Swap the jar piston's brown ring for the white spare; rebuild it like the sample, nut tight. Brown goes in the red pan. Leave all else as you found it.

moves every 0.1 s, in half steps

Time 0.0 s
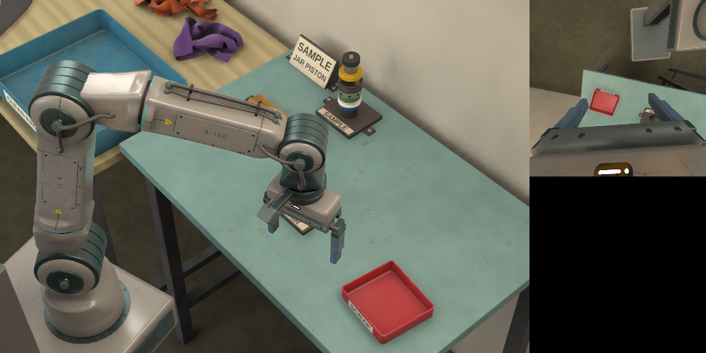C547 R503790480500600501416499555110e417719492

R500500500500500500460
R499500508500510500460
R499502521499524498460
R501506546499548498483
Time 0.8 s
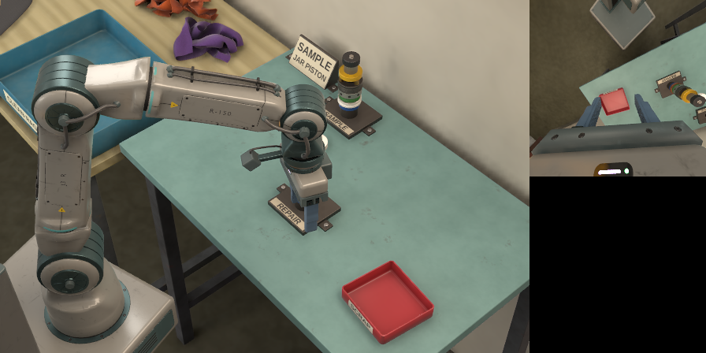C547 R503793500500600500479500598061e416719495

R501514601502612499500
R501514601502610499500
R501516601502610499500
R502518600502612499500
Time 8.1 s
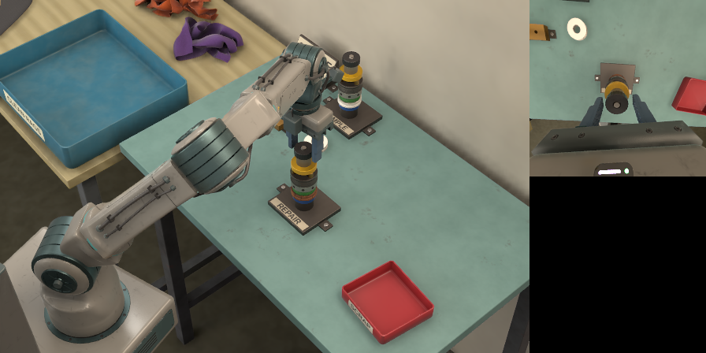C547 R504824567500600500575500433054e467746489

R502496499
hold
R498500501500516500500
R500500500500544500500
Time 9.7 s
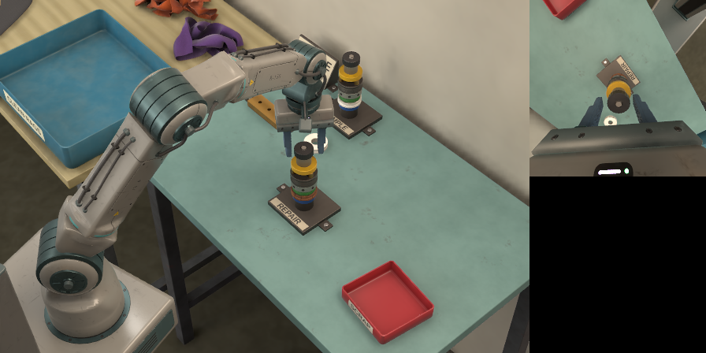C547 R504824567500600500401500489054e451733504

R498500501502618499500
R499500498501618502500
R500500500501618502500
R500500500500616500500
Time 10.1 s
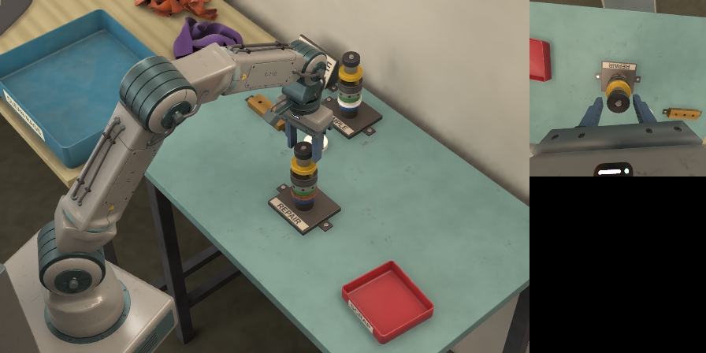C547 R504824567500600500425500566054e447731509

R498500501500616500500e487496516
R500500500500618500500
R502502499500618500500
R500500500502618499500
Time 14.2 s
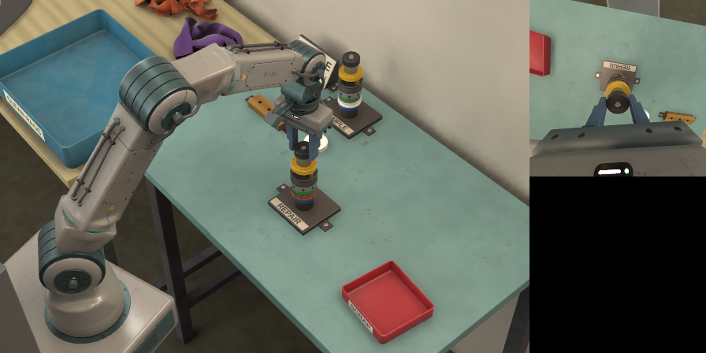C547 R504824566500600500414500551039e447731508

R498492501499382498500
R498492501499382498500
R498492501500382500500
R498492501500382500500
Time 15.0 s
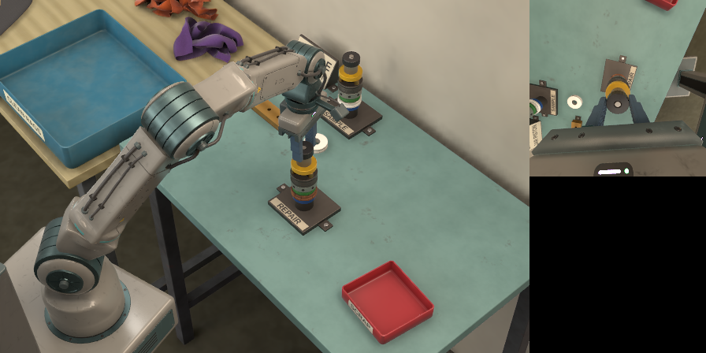C547 R504824567500600500455500411039e456736498

R497492500500382500500
R497492500500384500500
R497492500500384500500e531528472
R497492500499392498500e531528472
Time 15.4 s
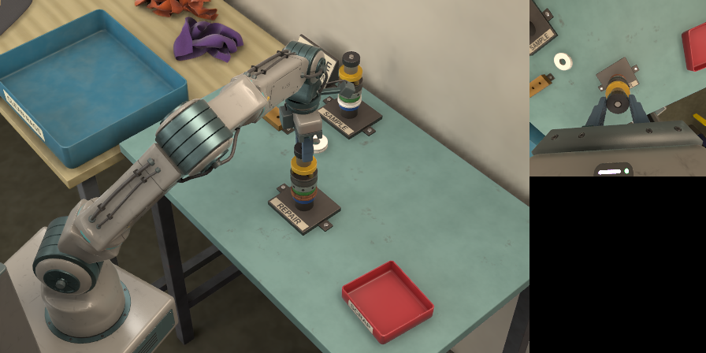C547 R504824567500600500525500403039e462741492

R499492498499406498500
R499492498499434498500
R499492498498466501500
hold
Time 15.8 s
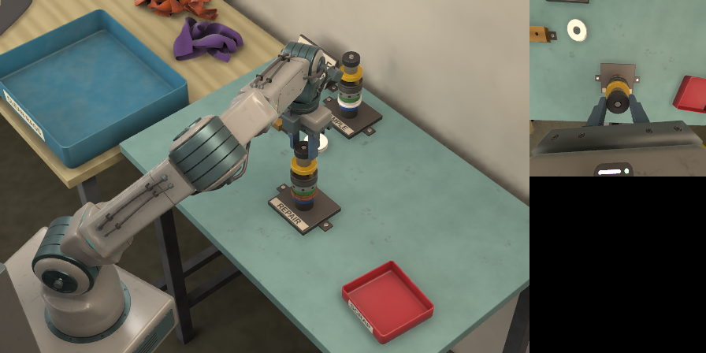C547 R504824567500600500574500433039e466745489

hold
hold
R499492498500500500515
hold
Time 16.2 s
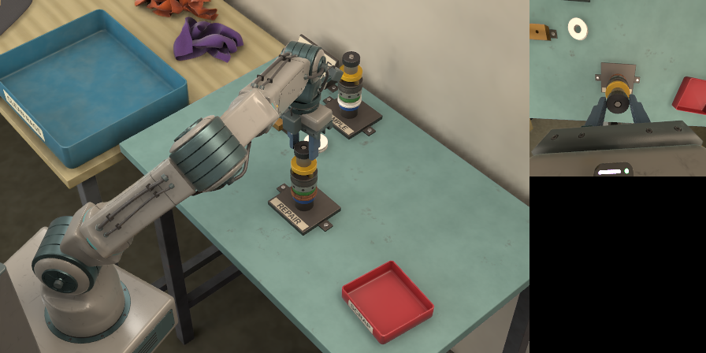C547 R504824567500600500575500434054e466745489

hold
hold
R500504500500516500500
R499502498500544500500
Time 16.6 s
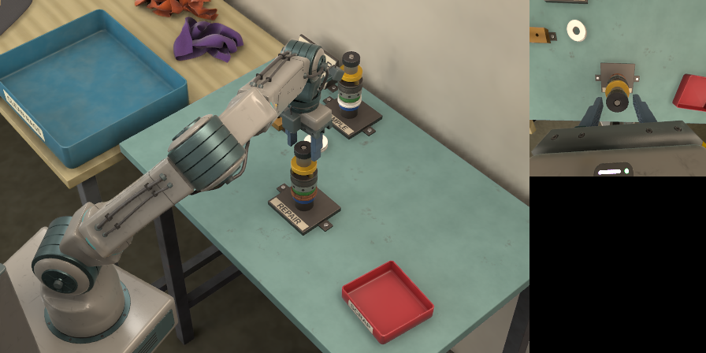C547 R504823567500600500573500431054e466744489

R497500500500576500500
R498500501500600500500
R498500501500612500500
R500500500501616502500
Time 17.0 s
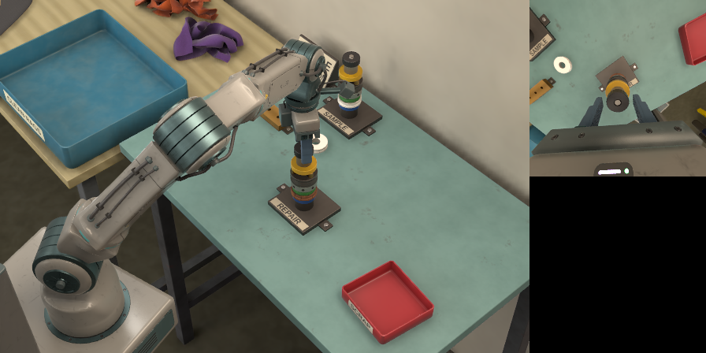C547 R504824567500600500518500402054e460739494

R500500500503618500500
R500500500502618499500e474482525
R500500500500618500500
R500500500501618502500
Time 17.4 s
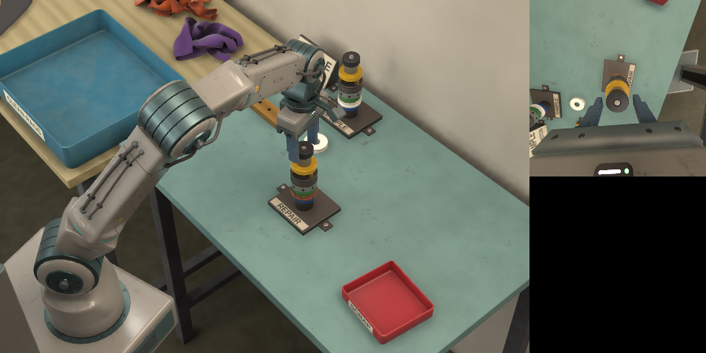C547 R504824567500600500432500427054e455735499

R500500500501618502500
R500500500500616500500
R500500500500616500500
R500500500500618500500
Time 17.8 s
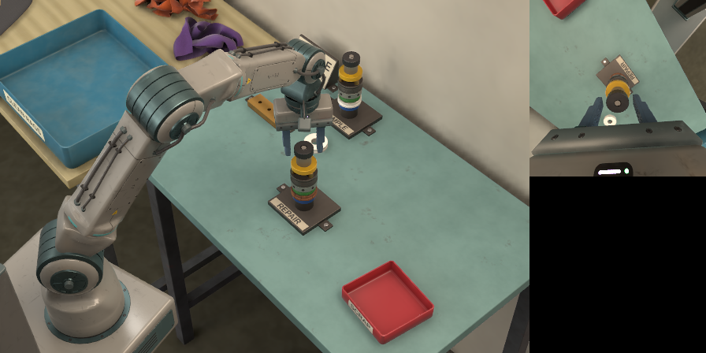C547 R504824567500600500400500500054e450733505

R500500500500618500500e484492518
R500500500500618500500
R500502500500618500500
R500500500502618499500
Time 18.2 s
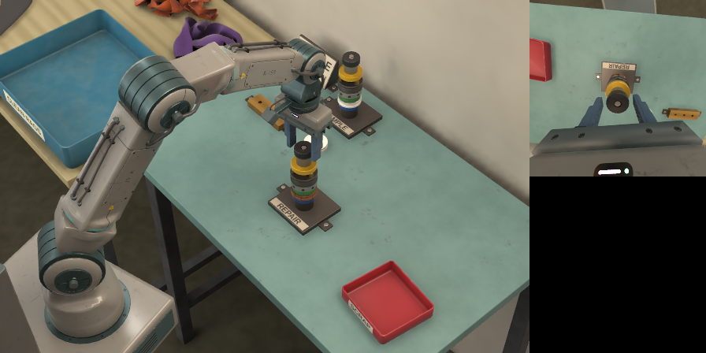C547 R504824567500600500432500573054e446731509

R500500500502616499500
R500500500501616502500
R500500500501618502500
R500500500500618500500e489498515
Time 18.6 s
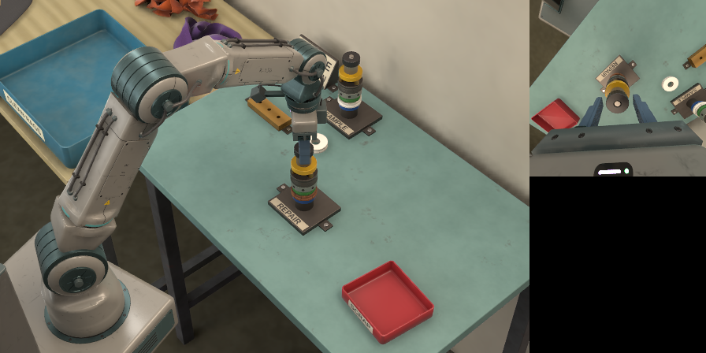C547 R504824567500600500507500600054e443730513

R499500498500618500500
R500500500500618500500
R501500502502618499500
R500500500502618499500
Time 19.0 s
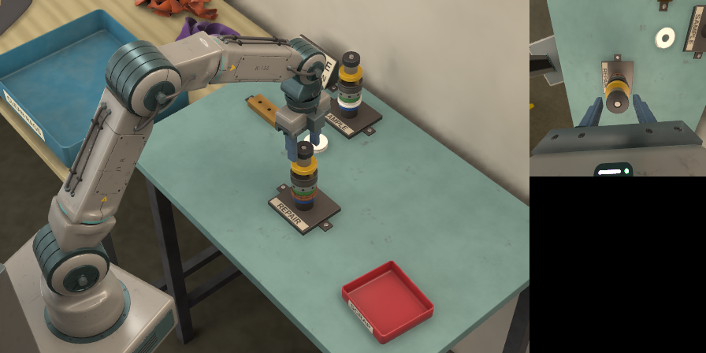C547 R504824567500600500578500563054e440730517

R499500498500618500500
R500502500500618500500
R501502502500616500500
R500500500500618500500e492500512
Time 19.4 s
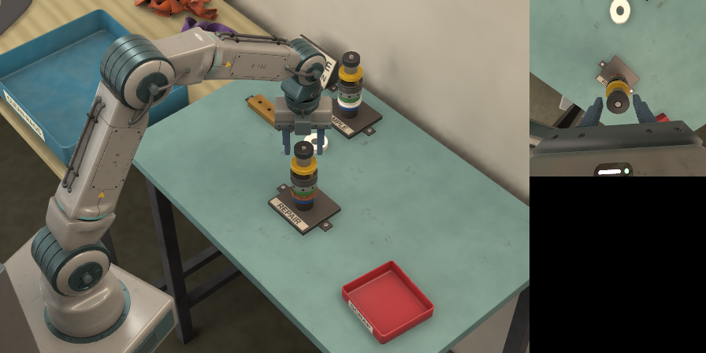C547 R504824567500600500599500486054e438730521

R500500500500610500500
R500500500500594500500
R500500500502564499500
R500500500502532499500
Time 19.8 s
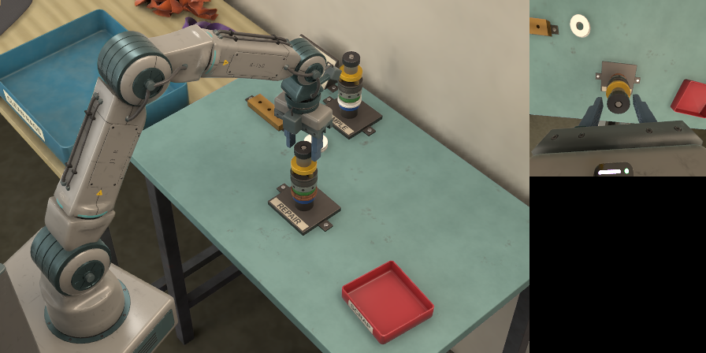C547 R504824567500600500575500434054e436730523

R500500497500510500500
hold
R500500500500498500460
R500500500500498500460
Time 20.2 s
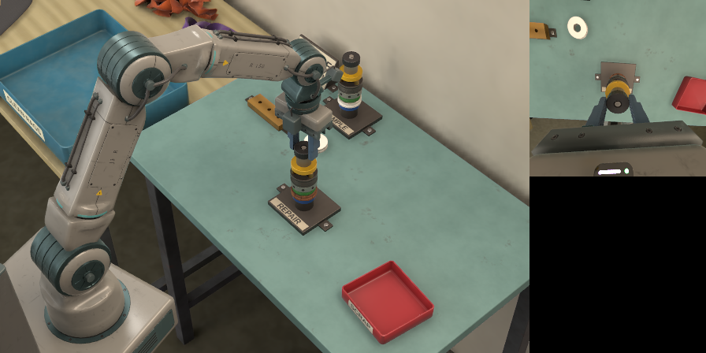C547 R504824567500600500575500433039e436730523

R500500500500500500461
hold
R500498500500484500500
R500498500500456500500
R500496500500424500500
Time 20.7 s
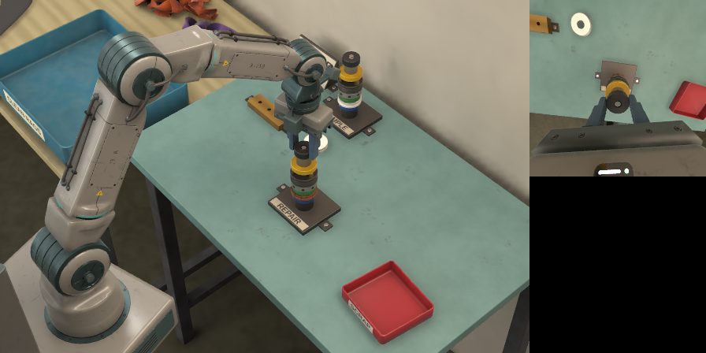C547 R504824567500600500582500443039e436730523

R500496500500400500500
R500494500500388500500
R500492500500382500500
R498492501500382500500e512500477
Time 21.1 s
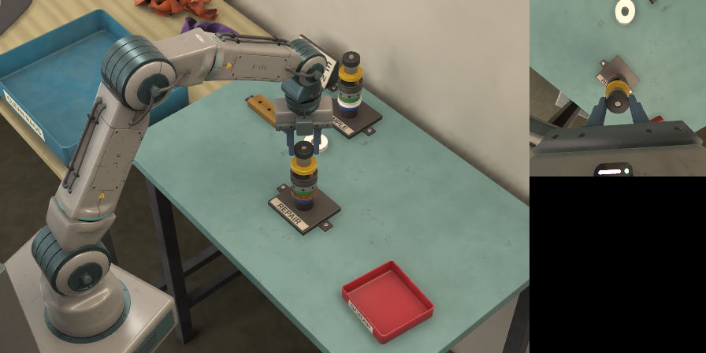C547 R504824567500600500599500514039e438730520

R498492501499382498500e515500477
R498492501500382500500
R500492500500382500500
R500492500500382500500
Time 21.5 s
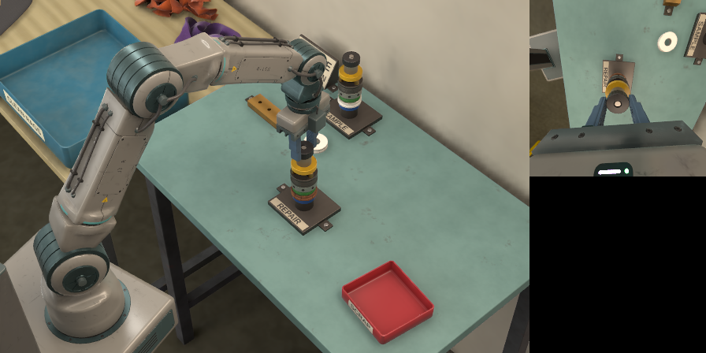C547 R504824567500600500565500576039e441730516

R500492500500382500500
R498492501500382500500
R498492501499382498500
R498490501499382498500e515502477
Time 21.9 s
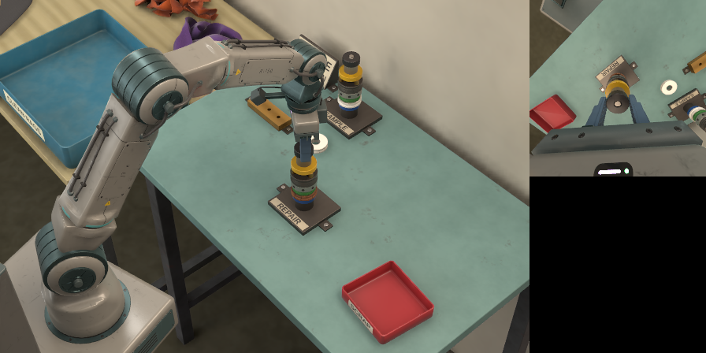C547 R504824567500600500489500599039e444730512

R498490501499382498500
R498490501500382500500
R499490498500382500500
R499490498499382498500
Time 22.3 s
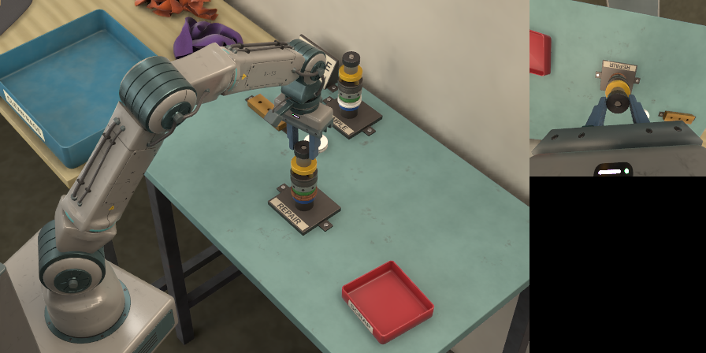C547 R504824567500600500414500551039e447731508

R499490498499382498500
R498490501499382498500e519510476
R497490500499382498500e522512474
R499490498499382498500
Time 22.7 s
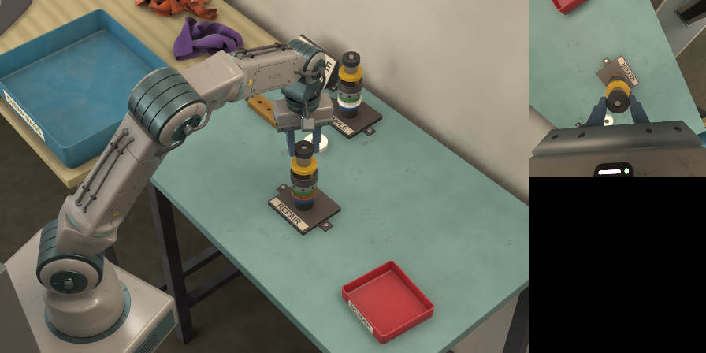C547 R504824567500600500404500472039e451733503

R499490498499382498500
R499490498500382500500
R500490500500382500500
R500490500499382498500
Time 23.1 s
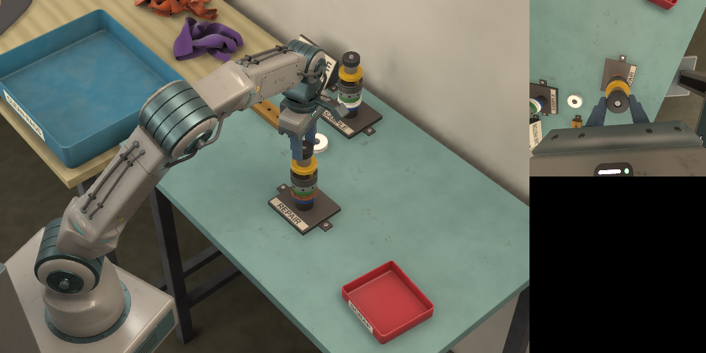C547 R504824567500600500446500416039e455736498

R500490500499384498500e528520471
R500490500499384498500e531522469
R499490498500382500500e531524469
R499490498500390500500e527524473
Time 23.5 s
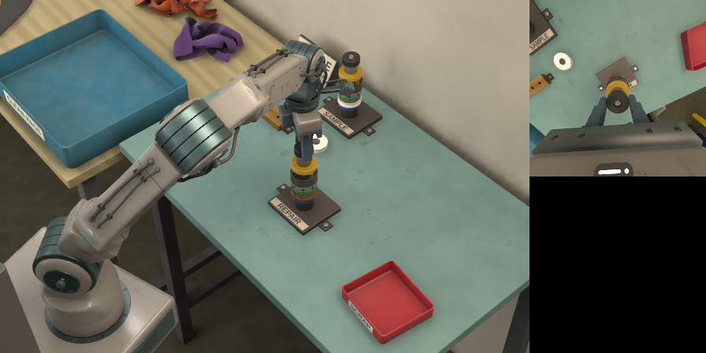C547 R504824567500600500525500403039e462740493

R499490498500406500500
R499490498500434500500
R499490498500468500500
hold
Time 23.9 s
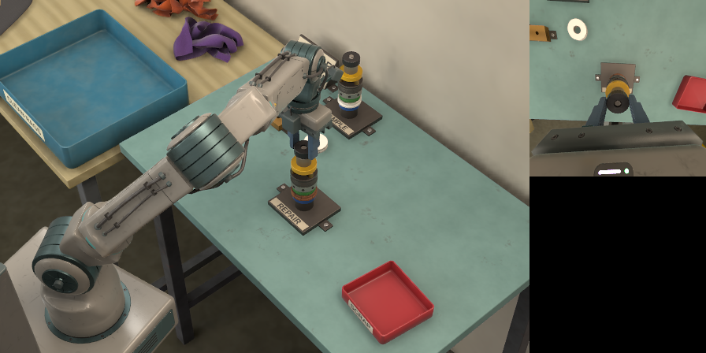C547 R504824567500600500574500433039e465744489

hold
R499490498500500500515
hold
hold
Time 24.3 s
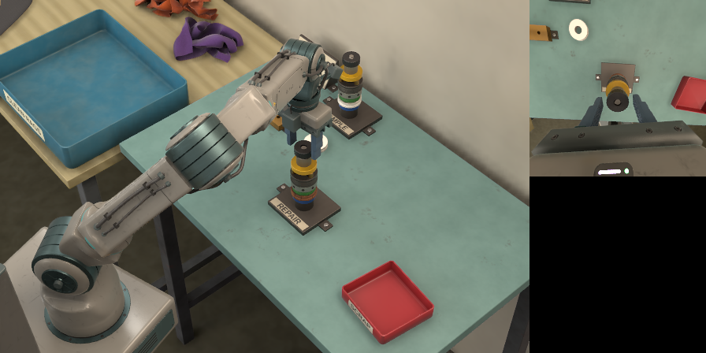C547 R504823567500600500575500433054e465744489

R500502500
R500502500500504500500
R500502500500530500500
R498502501500560500500
